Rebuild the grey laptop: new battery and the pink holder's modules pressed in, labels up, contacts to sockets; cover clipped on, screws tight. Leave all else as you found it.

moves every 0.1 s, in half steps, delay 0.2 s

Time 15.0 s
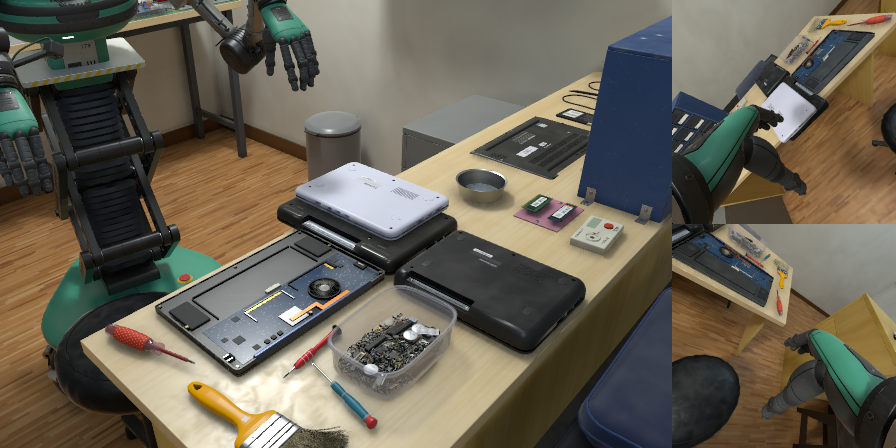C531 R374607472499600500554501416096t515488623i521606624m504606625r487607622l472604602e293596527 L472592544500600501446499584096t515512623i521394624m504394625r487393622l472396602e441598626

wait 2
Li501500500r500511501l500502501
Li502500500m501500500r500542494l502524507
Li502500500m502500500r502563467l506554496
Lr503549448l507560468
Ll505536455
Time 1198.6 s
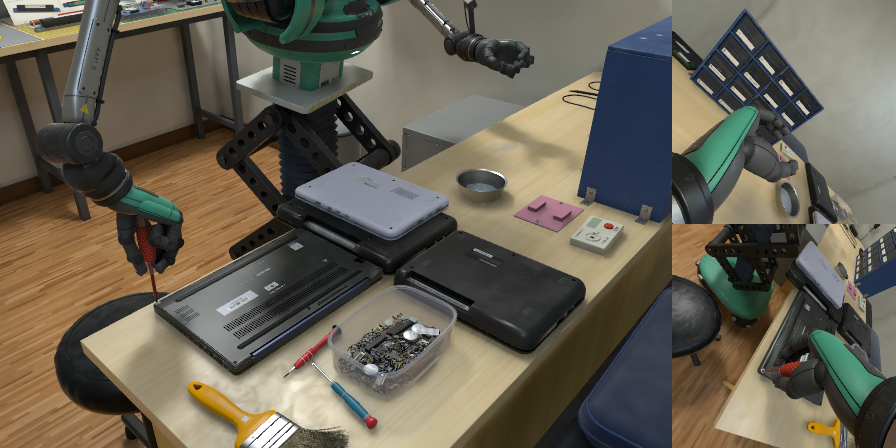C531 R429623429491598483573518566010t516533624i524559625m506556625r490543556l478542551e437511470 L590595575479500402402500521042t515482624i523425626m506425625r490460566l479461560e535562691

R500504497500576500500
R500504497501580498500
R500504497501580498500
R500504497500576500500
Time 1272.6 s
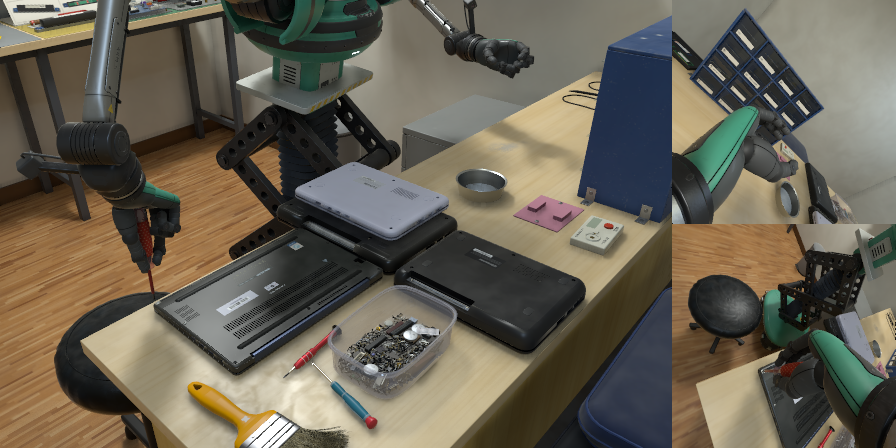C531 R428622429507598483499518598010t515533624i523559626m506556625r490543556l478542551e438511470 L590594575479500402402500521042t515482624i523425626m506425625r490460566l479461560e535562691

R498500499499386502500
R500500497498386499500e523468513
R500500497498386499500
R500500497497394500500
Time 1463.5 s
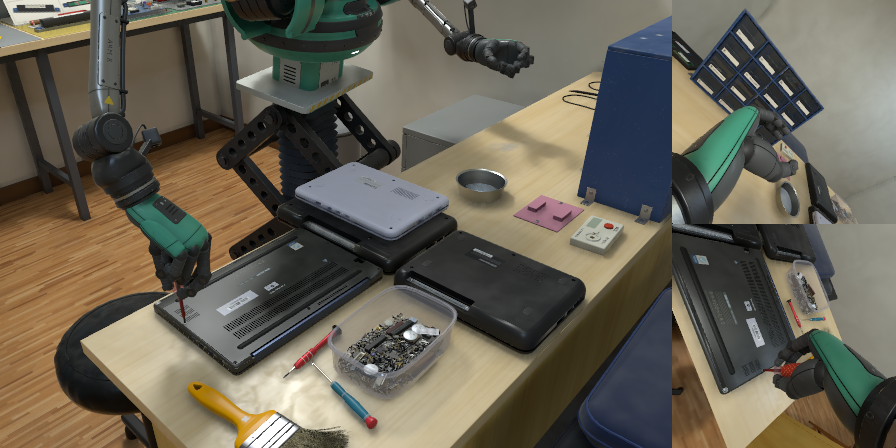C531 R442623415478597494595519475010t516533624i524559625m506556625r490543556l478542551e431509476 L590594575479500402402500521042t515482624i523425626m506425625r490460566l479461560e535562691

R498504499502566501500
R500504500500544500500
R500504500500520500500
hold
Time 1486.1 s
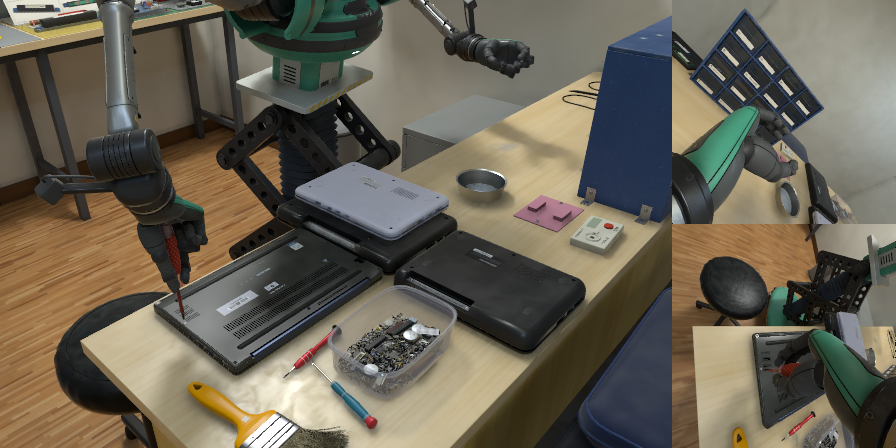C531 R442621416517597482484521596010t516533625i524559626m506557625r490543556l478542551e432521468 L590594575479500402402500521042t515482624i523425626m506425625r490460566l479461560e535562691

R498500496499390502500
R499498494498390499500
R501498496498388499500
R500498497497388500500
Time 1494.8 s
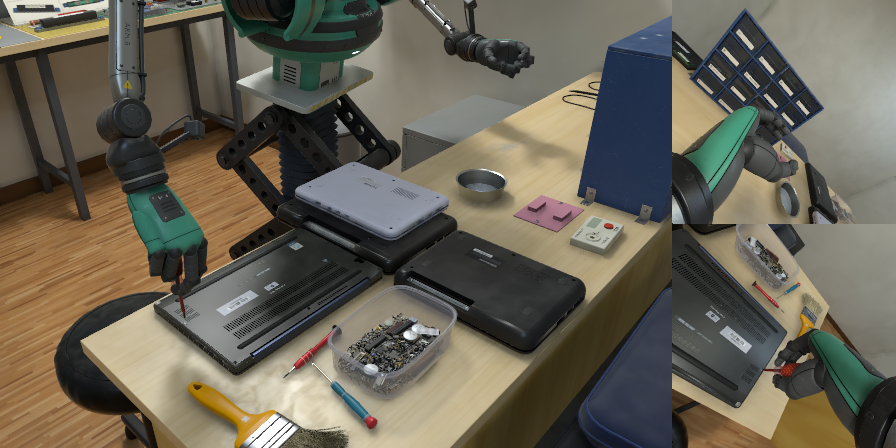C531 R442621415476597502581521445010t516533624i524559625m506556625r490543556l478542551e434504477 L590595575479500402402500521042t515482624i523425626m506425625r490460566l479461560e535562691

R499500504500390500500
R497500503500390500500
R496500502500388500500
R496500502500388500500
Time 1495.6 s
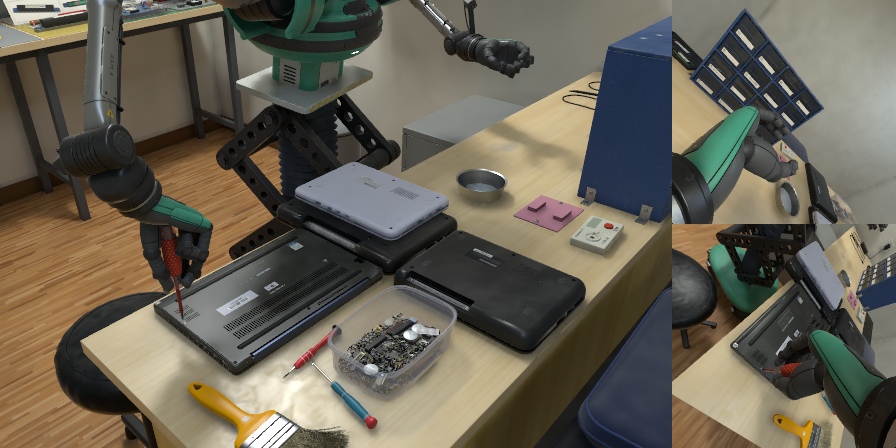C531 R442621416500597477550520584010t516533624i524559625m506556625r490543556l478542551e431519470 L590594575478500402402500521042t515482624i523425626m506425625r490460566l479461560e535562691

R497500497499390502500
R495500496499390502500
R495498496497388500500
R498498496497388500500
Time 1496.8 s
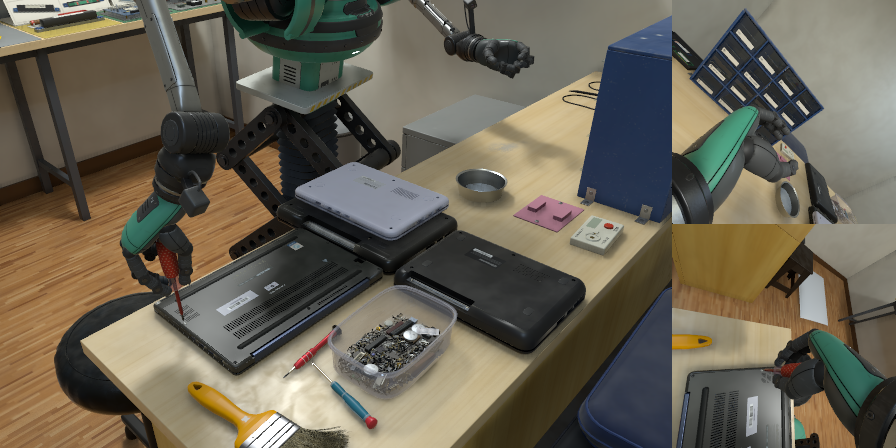C531 R441621415515597518407520468010t516533624i524559625m506556625r490543556l478542551e433511473 L590594575479500402402500521042t515482624i523425626m506425625r490460566l479461560e535562691

R502500501498476499500
R500500500
hold
hold
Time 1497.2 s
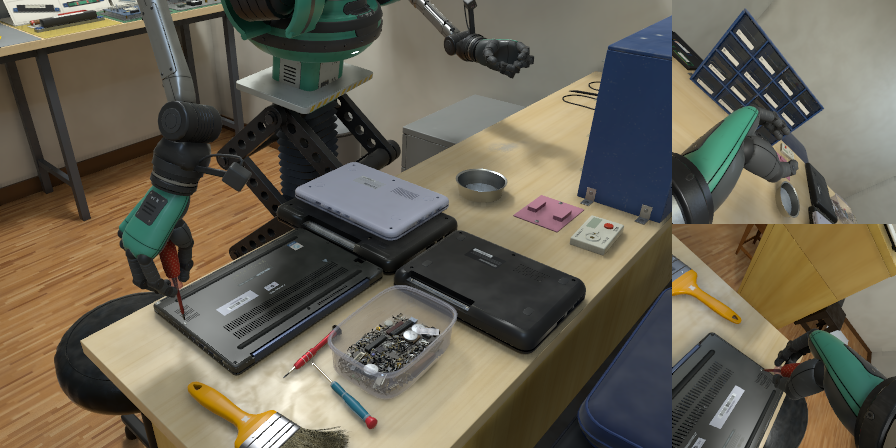C531 R441621415504597523434520427010t516533624i524559625m506556625r490543556l478542551e432507476 L590594575479500402402500521042t515482624i523425626m506425625r490460566l479461560e535562691

hold
hold
R500498500
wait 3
R499502502t501516495m500496498
R500506503
R500508503
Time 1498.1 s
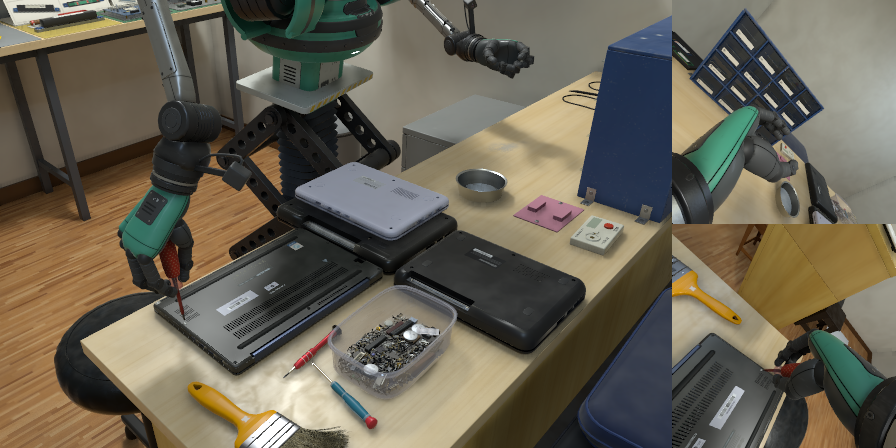C531 R441621415505597523434520427010t516533624i524559625m506556625r490543556l478542551e432507476 L590595575479500402402500521042t515482624i523425626m506425625r490460566l479461560e535562691

R502506501
R500504500
hold
hold
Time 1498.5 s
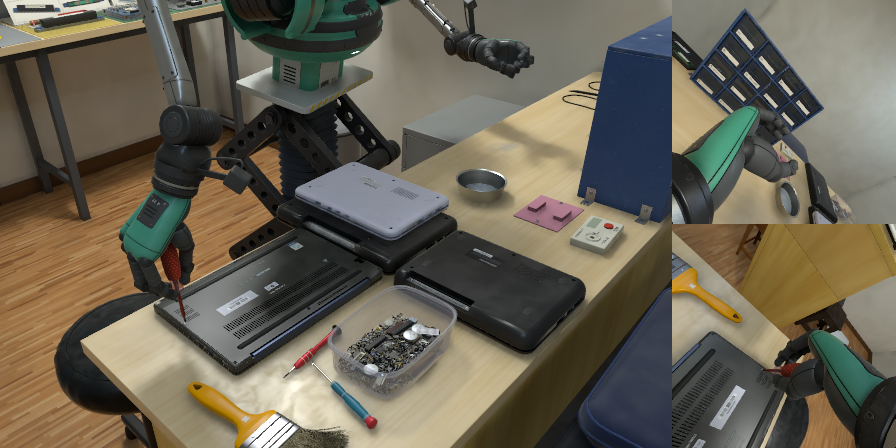C531 R441623415505597523434520427010t516533624i524559625m506556625r490543556l478542551e433507476 L590595575479500402402500521042t515482624i523425626m506425625r490460566l479461560e535562691

hold
R500500500
R500500497
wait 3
R499502502500508500500
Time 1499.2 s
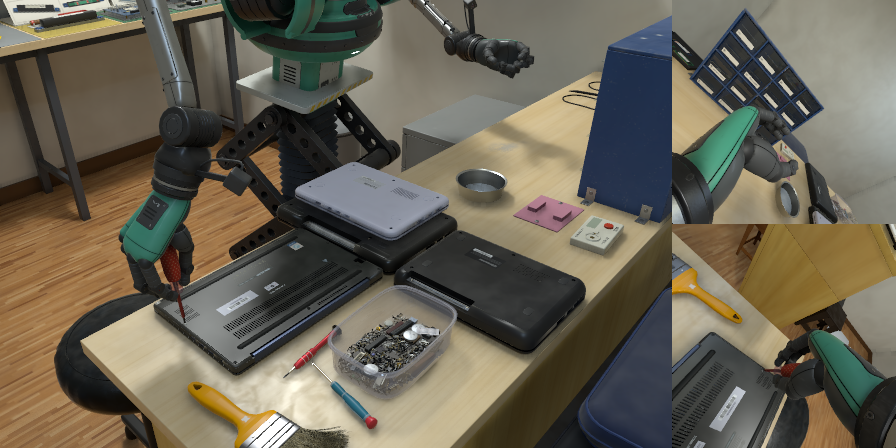C531 R441623415505597523434520427010t516533624i524559625m506556625r490543556l478542551e433508475 L590595575479500402402500521042t515482624i523425626m506425625r490460566l479461560e535562691

R500504503500524500500
R500504503502540501500
R499504504503554500500
R499504504501570498500
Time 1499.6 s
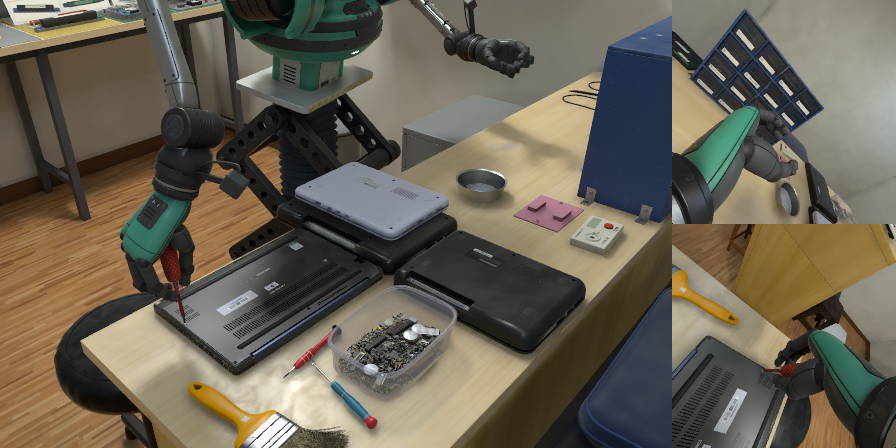C531 R441623415507597522426520435010t516533624i524559625m506556625r490543556l478542551e433508475 L590595575479500402402500521042t515482624i523425626m506425625r490460566l479461560e535562691

R499504504500582500500
R499506504502588501500
R499506504503588500500
R501504506503580500500
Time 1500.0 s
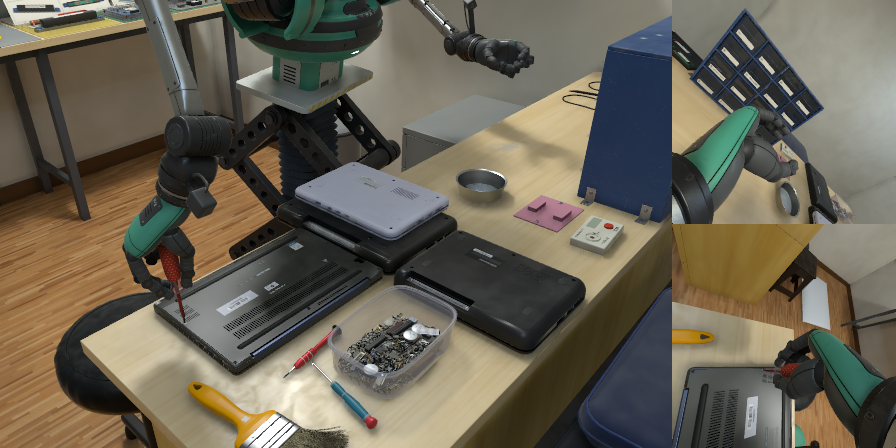C531 R441623416517597515404520481010t516533624i524559625m506556625r490543556l478542551e434512472 L590595575479500402402500521042t515482624i523425626m506425625r490460566l479461560e535562691

R501506506503566500500
R500506503503546500500
R500506503501522498500
R499506502500506500500
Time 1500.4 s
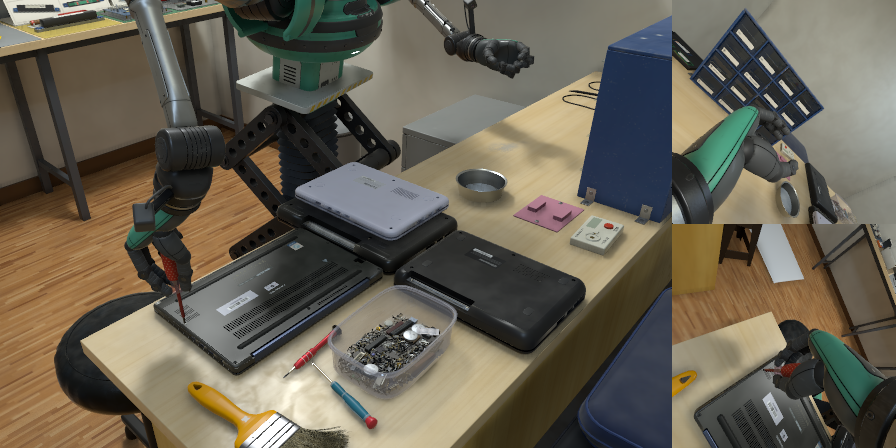C531 R441623416522597505407520532010t516533624i524559625m506556625r490543556l478542551e434517469 L590595575479500402402500521042t515482624i523425626m506425625r490460566l479461560e535562691

hold
R500506500
R500506500503508500500
R502504501503524500500
R502506501500540500500
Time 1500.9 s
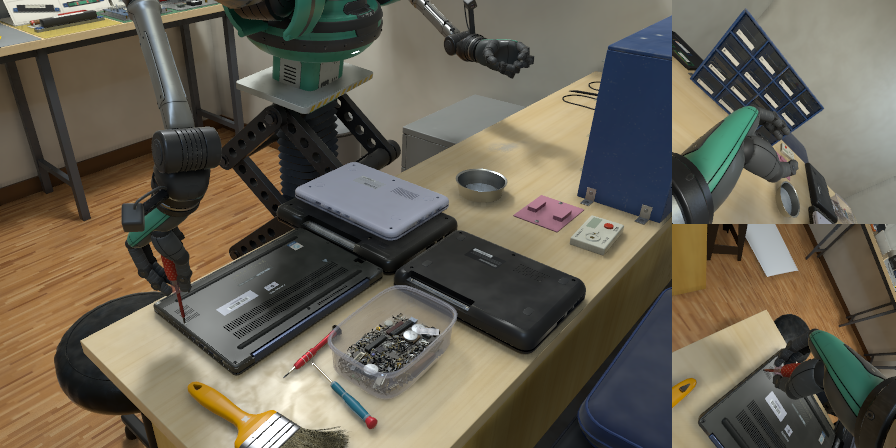C531 R441623416523597503409520537010t516533624i524559625m506556625r490543556l478542551e434518468 L590595575479500402402500521042t515482624i523425626m506425625r490460566l479461560e535562691

R502506501500556500500
R502504501502570501500
R502506501502582501500
R503506503500588500500
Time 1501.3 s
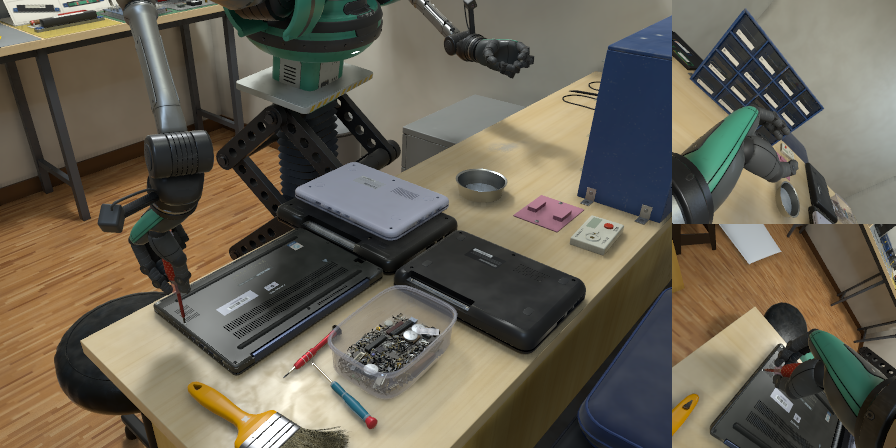C531 R441623416523597497422520560010t516533624i524559625m506556625r490543556l478542551e434520467 L590595575479500402402500521042t515482624i523425626m506425625r490460566l479461560e535562691

R503504503501588498500
R503504500501580498500
R501506498502566501500
R501506498500546500500
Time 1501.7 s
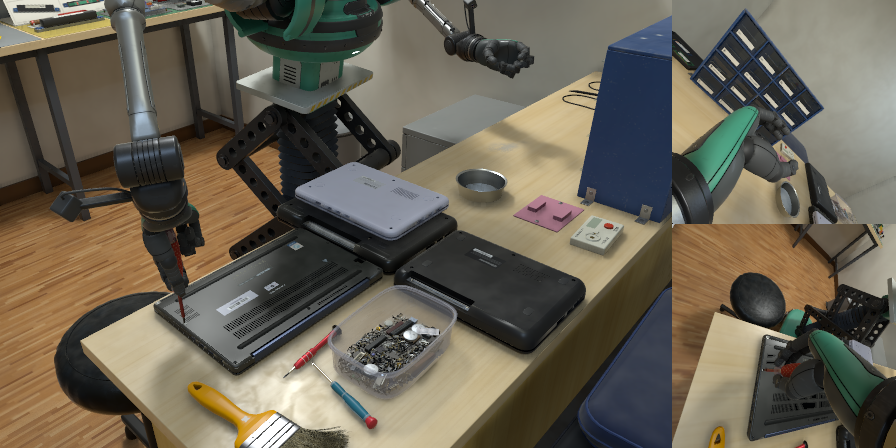C531 R442623416517597485470520593010t516533624i524559625m506556625r490543556l478542551e433523467 L590595575479500402402500521042t515482624i523425626m506425625r490460566l479461560e535562691

R500506500500522500500
hold
hold
R498506499500504500500t503516495
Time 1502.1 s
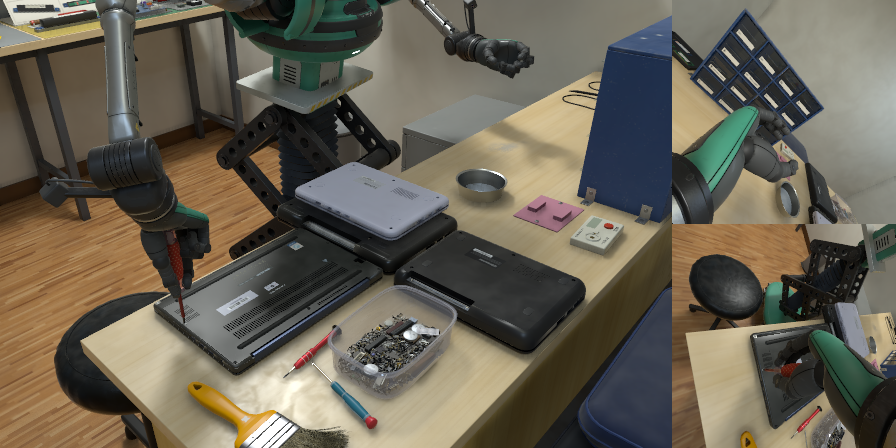C531 R442623416510597480503520598010t515533624i524559625m506556625r490543556l478542551e432523467 L590595575479500402402500521042t515482624i523425626m506425625r490460566l479461560e535562691

R500506500500516500500
R500506500500532500500
R501506498500548500500
R501506498501562498500
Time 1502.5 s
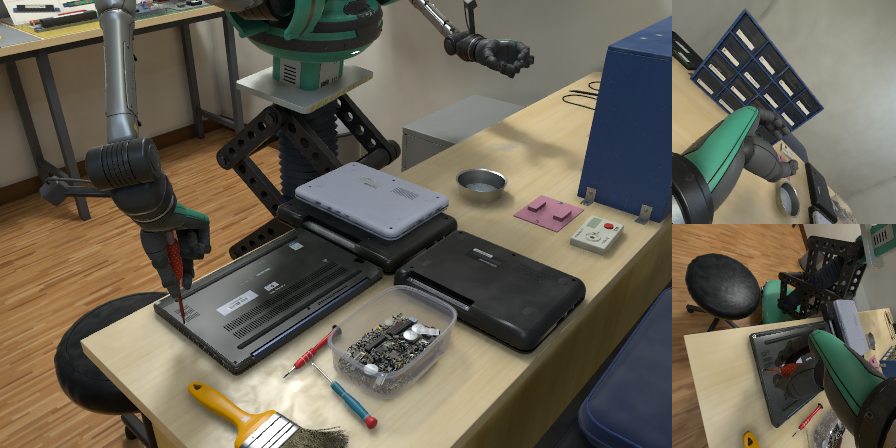C531 R442623416509597480508520598010t516533624i524559625m506556625r490543556l478542551e432523467 L590595575479500402402500521042t515482624i523425626m506425625r490460566l479461560e535562691

R501504498503576500500
R503504497502586501500
R503506497500588500500
R501506498500586500500
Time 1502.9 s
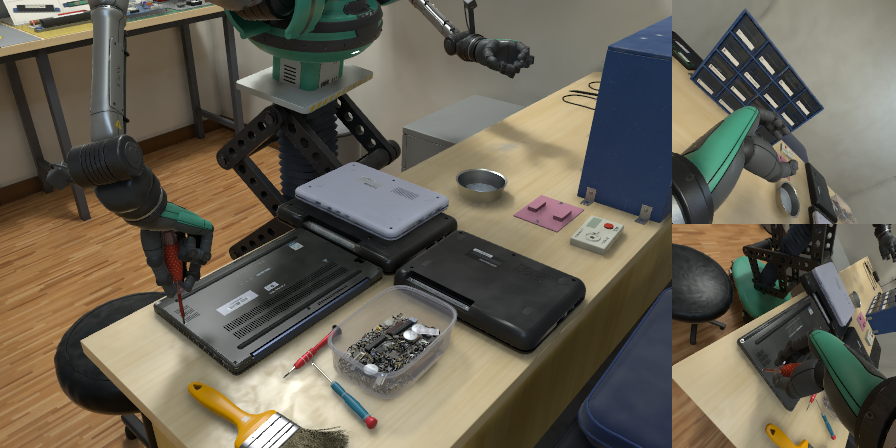C531 R442623416500597478548519585010t516533624i524559625m506556625r490543556l478542551e431521469 L590595575479500402402500521042t515482624i523425626m506425625r490460566l479461560e535562691

R501504498501574498500
R501504498501558498500
R500504500500534500500
hold
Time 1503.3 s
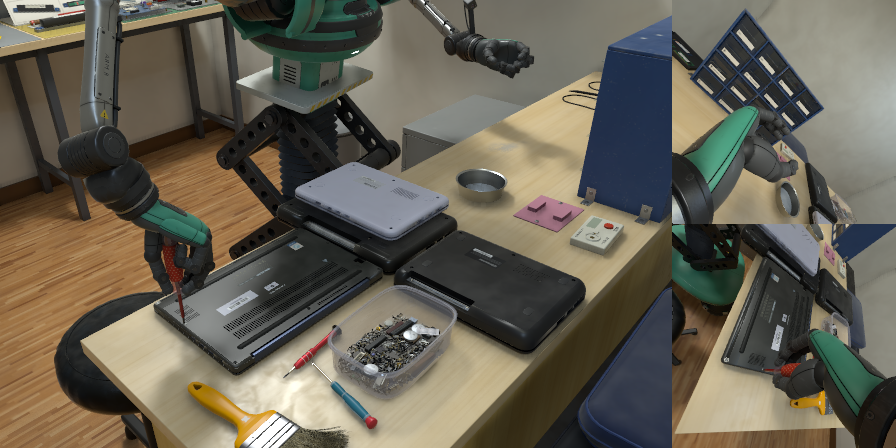C531 R442623415487597482588520543010t516533624i524559625m506556625r490543556l478542551e430516472 L590595575479500402402500521042t515482624i523425626m506425625r490460566l479461560e535562691

hold
hold
R500504500501508498500
R500506500501524498500
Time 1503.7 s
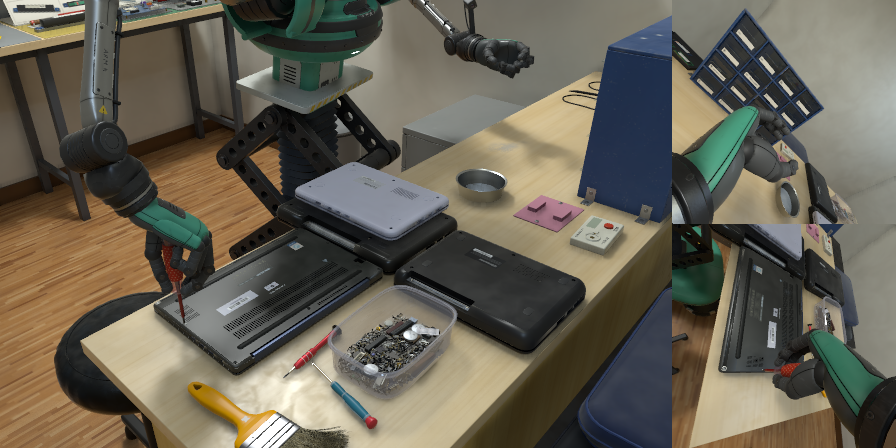C531 R442623415485597483593520530010t516533624i524559625m506556625r490543556l478542551e430515473 L590595575479500402402500521042t515482624i523425626m506425625r490460566l479461560e535562691

R500506500500540500500
R501506498502556501500
R500504497502570501500
R500506497503582500500
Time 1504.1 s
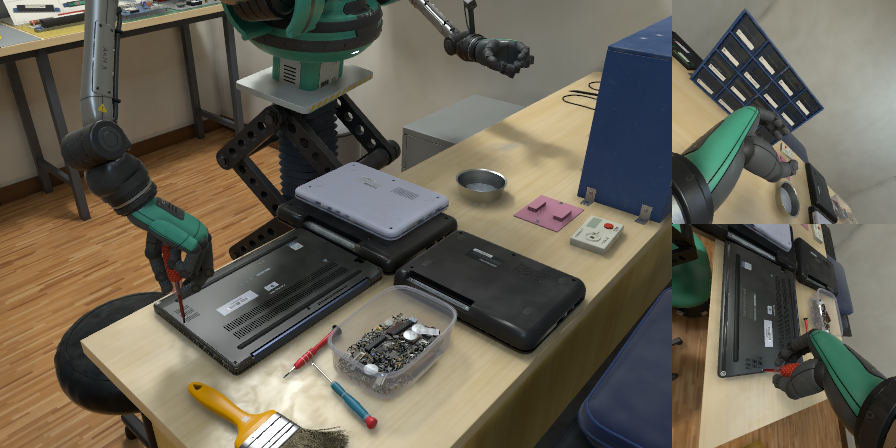C531 R442623415483597486597519515010t516533624i524559625m506556625r490543556l478542551e429513474 L590594575479500402402500521042t515482624i523425626m506425625r490460566l479461560e535562691

R500506497501588498500
R498506499500588500500
R498506499502580501500
R498504499502566501500
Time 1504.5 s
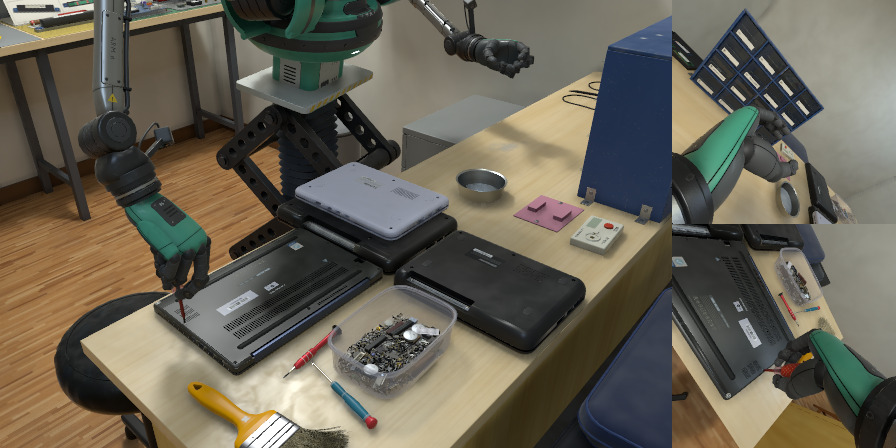C531 R442623415478597498590520461010t516533624i524558625m506556625r490543556l478542551e431508476 L590595575479500402402500521042t515482624i523425626m506425625r490460566l479461560e535562691

R500504500500546500500
R500504500500522500500
hold
hold
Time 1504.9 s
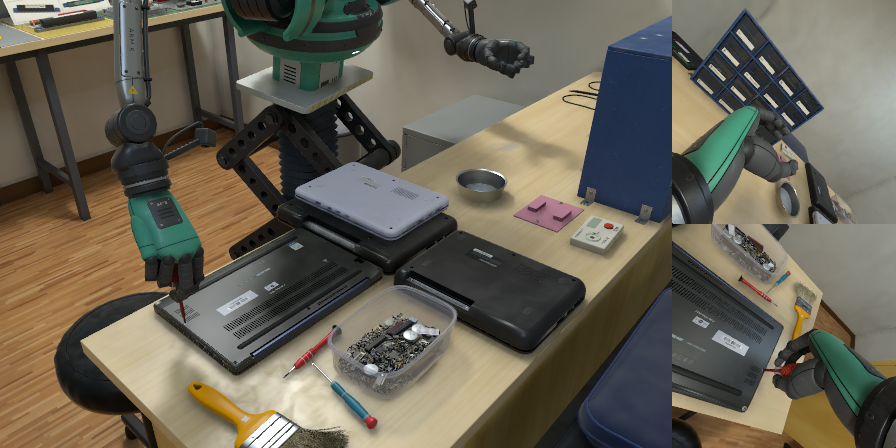C531 R442623415479597508562520424010t516533624i524558625m506556625r490543556l478542551e436504477 L590595575479500402402500521042t515482624i523425626m506425625r490460566l479461560e535562691

hold
R502494501
R500486503500494500500
R502486501500456500500
R502492501498414499500
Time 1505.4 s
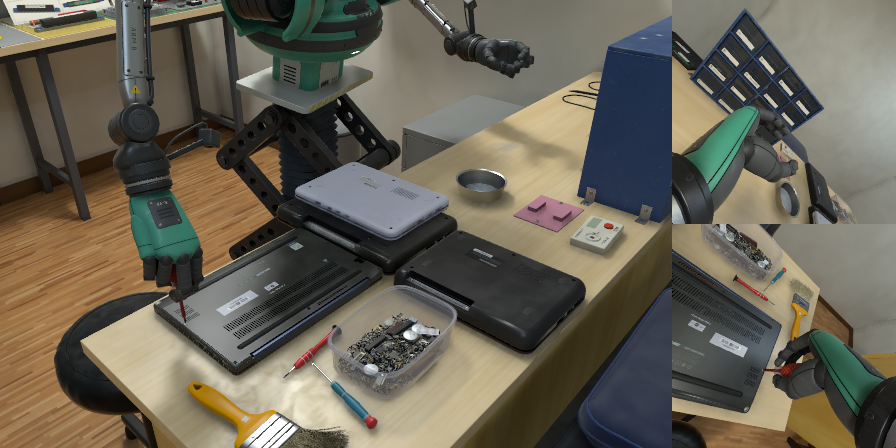C531 R442623415479597509560520423010t516533624i524559625m506556625r490543556l478542551e437503477 L590595575479500402402500521042t515482624i523425626m506425625r490460566l479461560e535562691

R500498503498392499500
R499502504500388500500
R499502504500388500500
R499500504500388500500
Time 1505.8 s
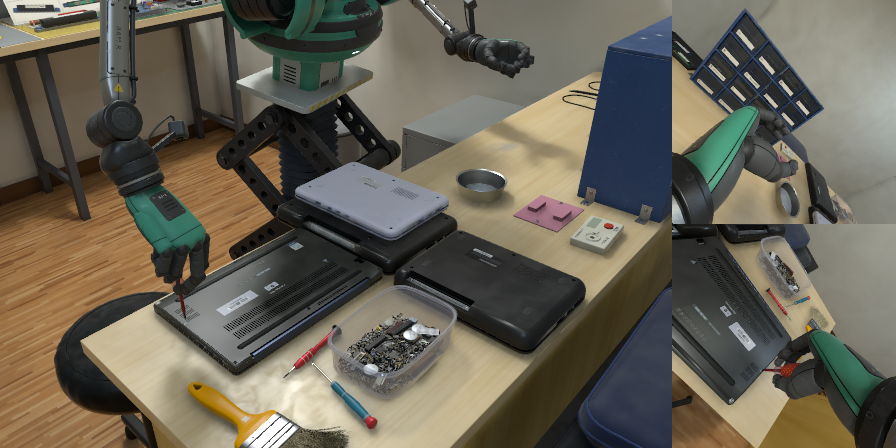C531 R443621415478597497590520462010t516533624i524559625m506556625r490543556l478542551e432506477 L590594575478500402402500522042t515482624i523425626m506425625r490460566l479461560e535562691

R499498504500390500500
R497500503498390499500
R495500503498388499500
R495500503499388502500
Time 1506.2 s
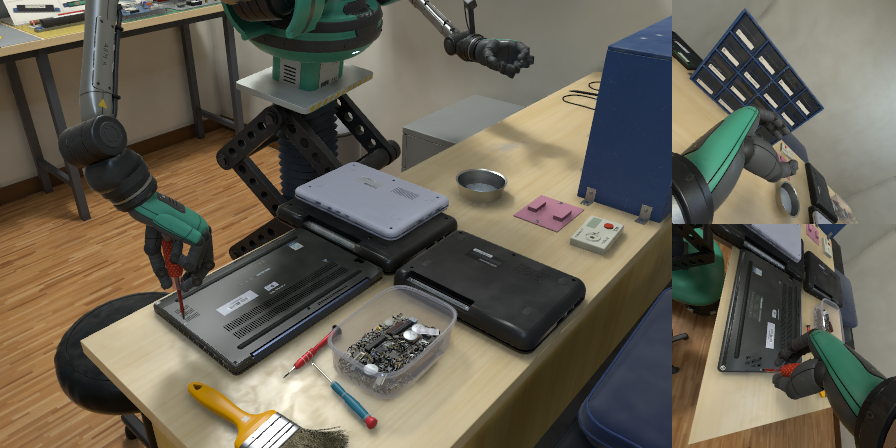C531 R443621415486597482590520540010t516533624i524559625m506556625r490543556l478542551e430514473 L590595575478500402402500522042t515482624i523425626m506425625r490460566l479461560e535562691

R494500501499390502500
R496500499499390502500
R496500499499388502500
R496500499499388502500
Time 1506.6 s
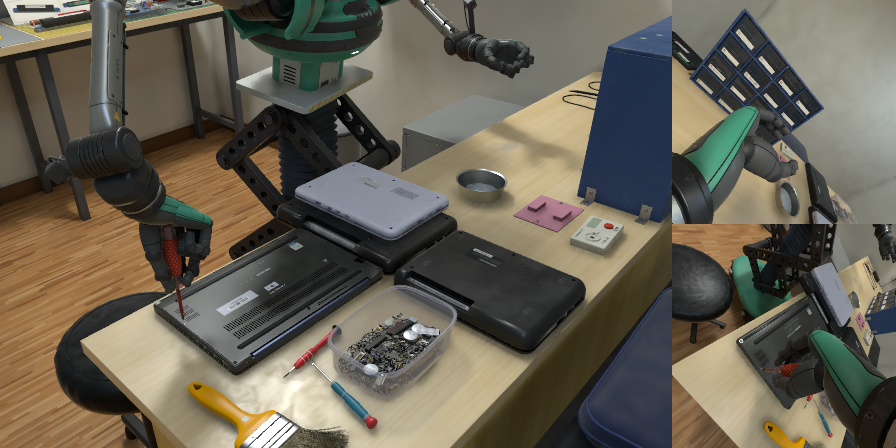C531 R442621416505597477533520592010t516533624i524559625m506556625r490543556l478542551e431520469 L590594575479500402402500521042t515482624i523425626m506425625r490460566l479461560e535562691

R496500499500388500500
R497500497500390500500
R497500497497390500500
R498500496497388500500
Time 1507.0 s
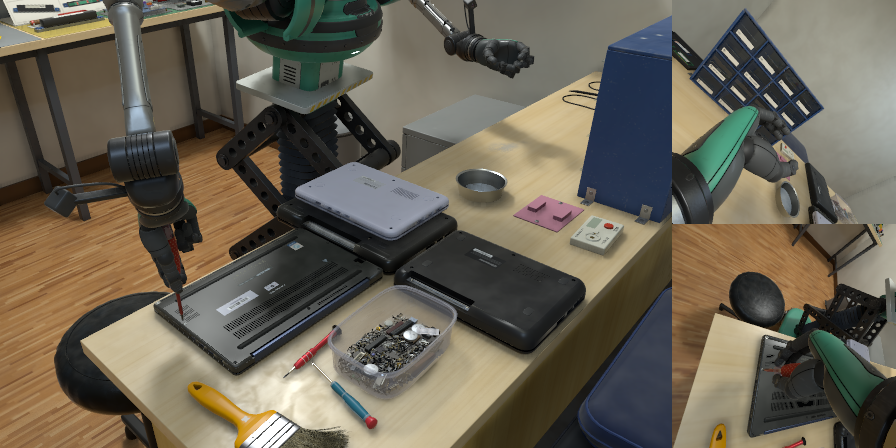C531 R442621416520597488455520587010t516533624i524559625m506556625r490543556l478542551e433521467 L590594575479500402402500521042t515482624i523425626m506425625r490460566l479461560e535562691

R498498496497388500500
R501498496498390499500
R503500497498390499500
R503500497497390500500
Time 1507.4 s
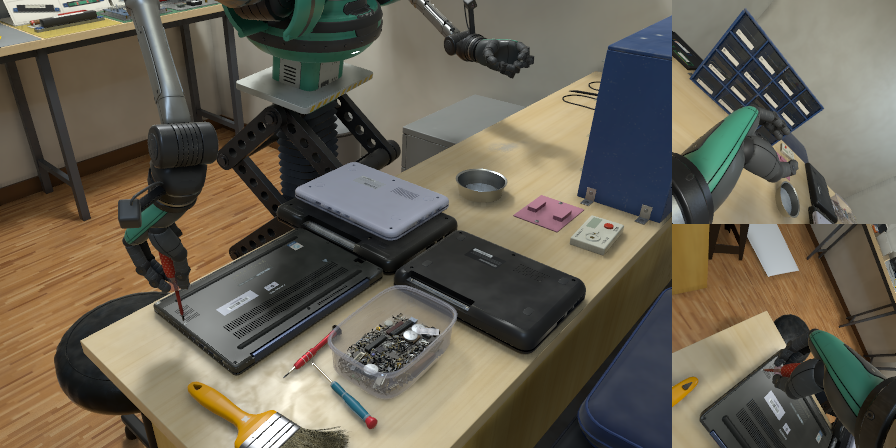C531 R441621415523597506406521527010t516533624i524559625m506556625r490543556l478542551e434516469 L590594575479500402402500521042t515482624i523425626m506425625r490460566l479461560e535562691

R503500497497390500500
R504500498498398499500
R503500500500434500500
hold
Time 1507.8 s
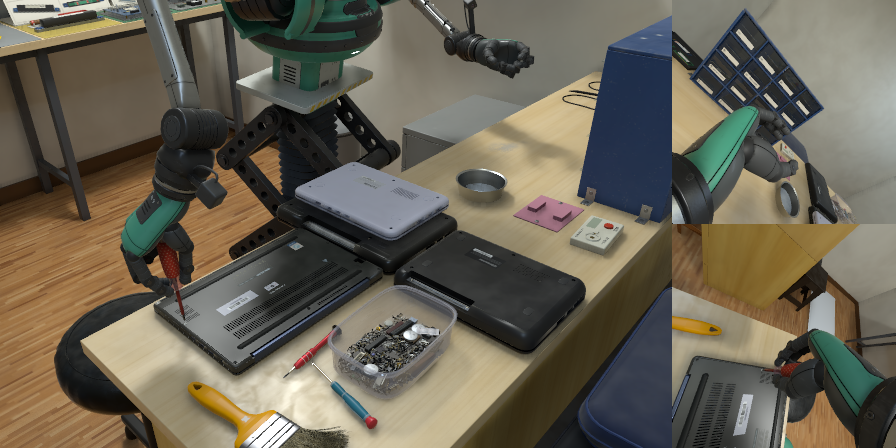C531 R441622415512597521416521450010t516533624i524559625m506556625r490543556l478542551e433509474 L590594575479500402402500521042t515482624i523425626m506425625r490460566l479461560e535562691

hold
hold
R500504500498500499500
R498506499
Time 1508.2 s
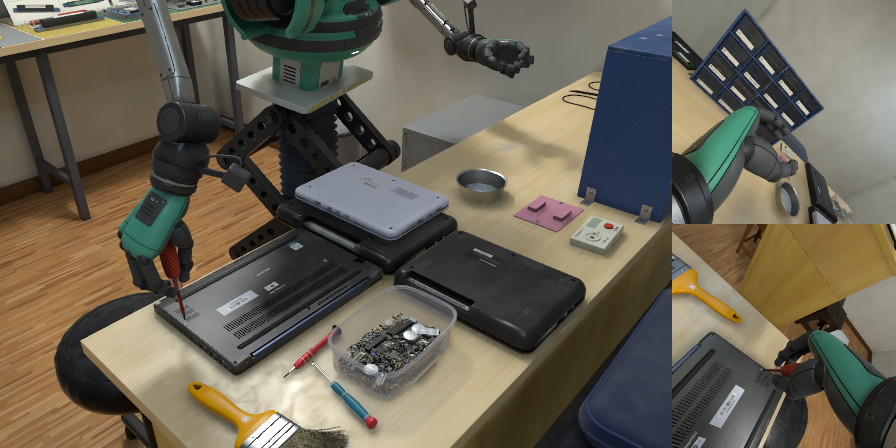C531 R441622415505597524434521428010t516533624i524559625m506556625r490543556l478542551e432507476 L590595575479500402402500521042t515482624i523425626m506425625r490460566l479461560e535562691

R498508499
R501506498
R500504500
hold
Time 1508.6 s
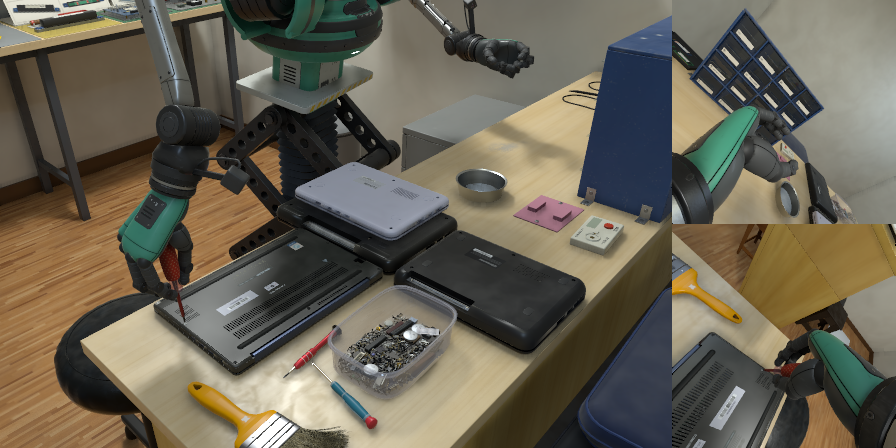C531 R441623415506597523434521428010t516533624i524559625m506556625r490543556l478542551e432508476 L590594575479500402402500521042t515482624i523425626m506425625r490460566l479461560e535562691

R500502500
Rt501516495i498490496
R500502500500504500500
R499502502500516500500
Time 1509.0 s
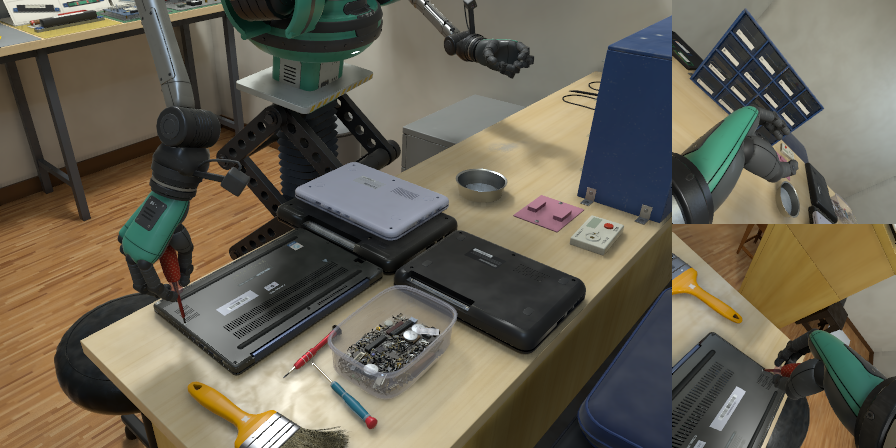C531 R441623415506597523434521428010t516533624i524559625m506556625r490543556l478542551e432508475 L590595575479500402402500521042t515482624i523425626m506425625r490460566l479461560e535562691

R500504503502530501500
R500504503502548501500
R499504504501562498500
R498504506501576498500
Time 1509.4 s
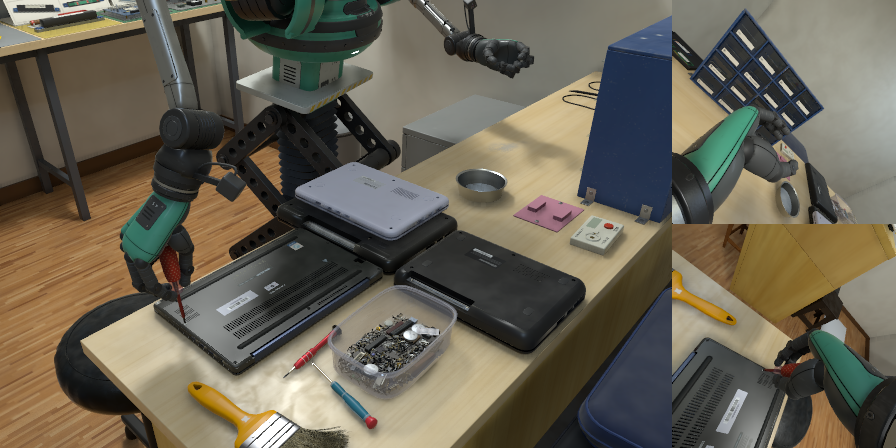C531 R441623415509597522424521439010t516533624i525558625m506556625r490543556l478542551e433509475 L590595575479500402402500521042t515482624i523425626m506425625r490460566l479461560e535562691

R499504504503586500500
R499506504503588500500
R501506506503586500500
R501504506503574500500
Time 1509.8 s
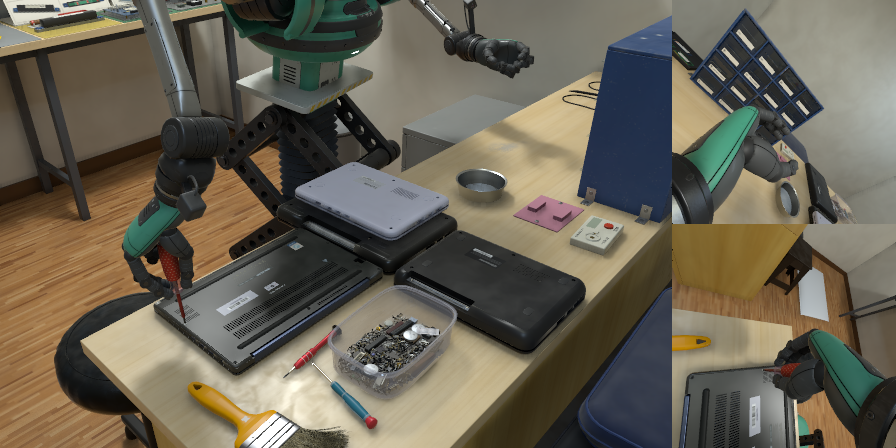C531 R441623416520597514403521489010t516533624i525558625m506556625r490543556l478542551e434513471 L590595575479500402402500521042t515482624i523425626m506425625r490460566l479461560e535562691

R502504504503558500500
R500504503502534501500
hold
hold
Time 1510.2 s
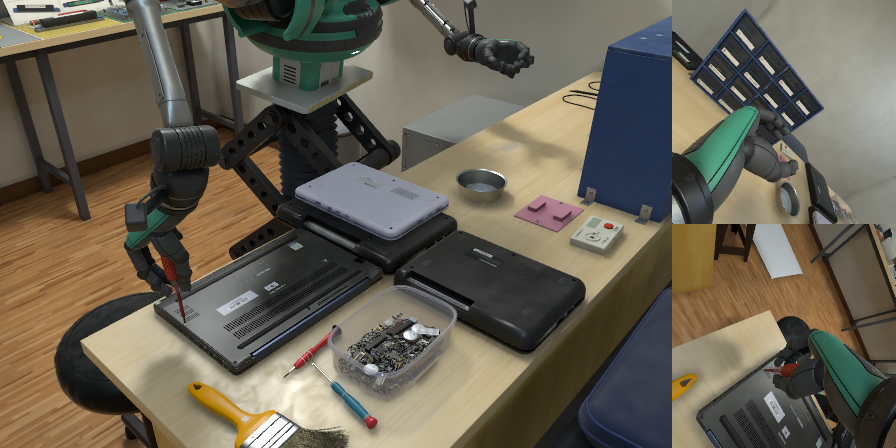C531 R441623416524597503409521535010t516533624i525558625m506556625r490543556l478542551e434517469 L590595575479500402402500521042t515482624i523425626m506425625r490460566l479461560e535562691

R500504500501504498500
R500504500501516498500
R500506503500530500500
R500504503502548501500
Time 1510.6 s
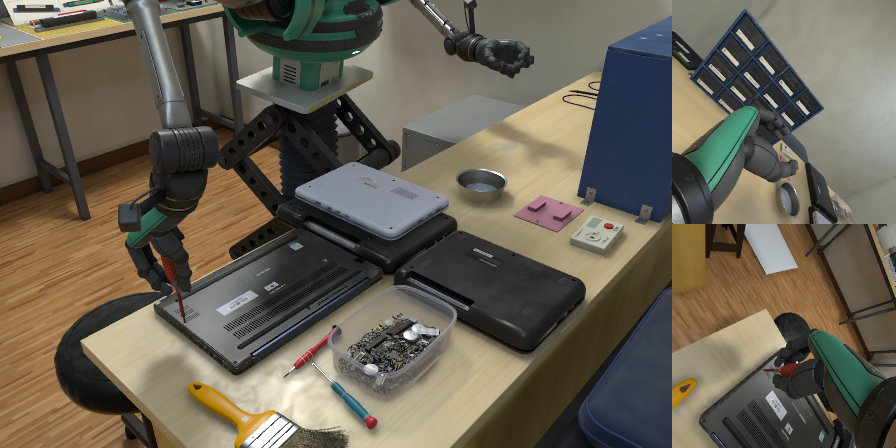C531 R441623416524597502411521539010t516533624i525558625m506556625r490543556l478542551e434518468 L590595575479500402402500521042t515482624i523425626m506425625r490460566l479461560e535562691

R502504501503562500500
R503506503503576500500
R503506503502586501500
R503504503502588501500
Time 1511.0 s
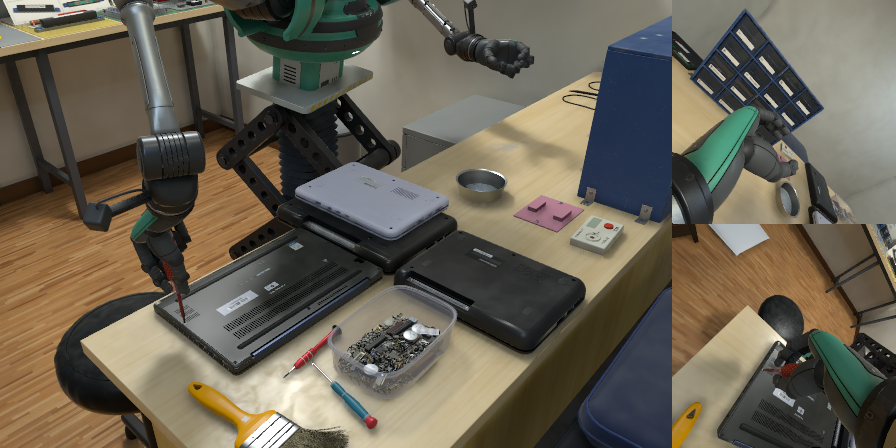C531 R441623416523597494431521569010t516533624i525558625m506556625r490543556l478542551e433520467 L590595575479500402402500521042t515482624i523425626m506425625r490460566l479461560e535562691

R503504503501586498500
R503506500501574498500
R503506500501558498500
R500504500500534500500
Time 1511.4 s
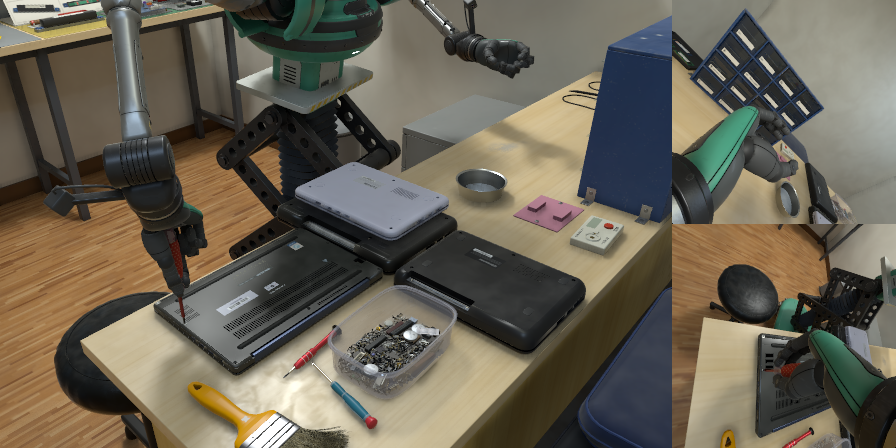C531 R442623416515597481484521596010t516533624i525558625m506556625r490543556l478542551e432522467 L590595575479500402402500521042t515482624i523425626m506425625r490460566l479461560e535562691

R500506500500514500500
hold
Rt503516495
R498504499500502500500
